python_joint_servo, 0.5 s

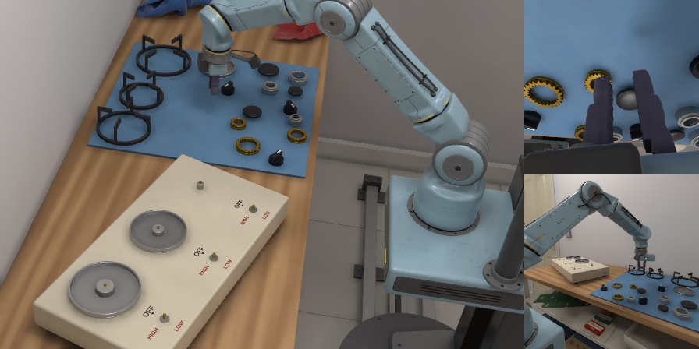R joints 11 45 -14 78 -7 68 -67, 635 -201 102, 1 0 -100, 35 -94 1, 17. Torso joints 507. Base. Camera 424 1482 1252, 3 -77 -64, -99 -12 9
arm.servo_j([0.198, 0.784, -0.246, 1.354, -0.119, 1.191, -1.169])
arm.gripper.move(0.017)
torso.move(0.507)
base.move(0.000, 0.000, 0.000)

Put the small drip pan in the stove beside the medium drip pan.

arm.servo_j([0.394, 0.939, -0.253, 1.110, -0.130, 1.300, -1.371])
